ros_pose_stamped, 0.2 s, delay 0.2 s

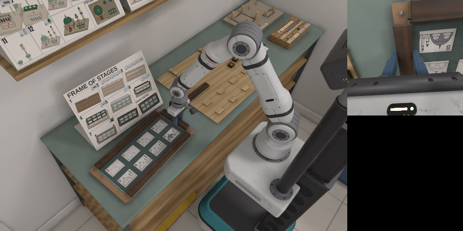R 469 162 43, 0 0 -100, -8 100 0, 31. Base. Camera -80 797 1129, 42 -46 -78, -72 -69 2
pose: {position: {x: 0.4693, y: 0.1618, z: 0.0432}, orientation: {x: -0.039, y: 0.999, z: -0.001, w: 0.001}}
gripper: {position: 0.0312}
base: {forward: 0.0000, left: 0.0000, turn_left: 0.000}

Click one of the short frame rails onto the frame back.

pose: {position: {x: 0.4698, y: 0.1620, z: 0.0315}, orientation: {x: -0.039, y: 0.999, z: -0.001, w: 0.001}}
gripper: {position: 0.0186}
base: {forward: -0.0001, left: 0.0000, turn_left: 0.000}
